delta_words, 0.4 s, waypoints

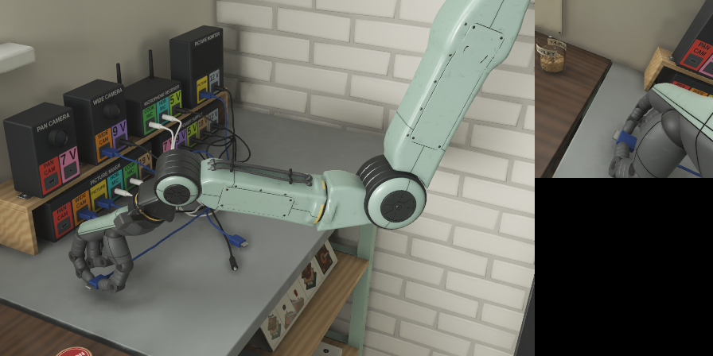R -273 684 907, -15 97 -21, -82 -1 57, 6, tips 24 38 128, 24 72 130, 8 54 75, -14 52 67. Base. Camera 707, 1 46 89, 100 -2 0

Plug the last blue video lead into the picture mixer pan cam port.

R left 34 down 6 near 22 cw 3 close 6t501513494i502488493m500499500r500500500 B500500500
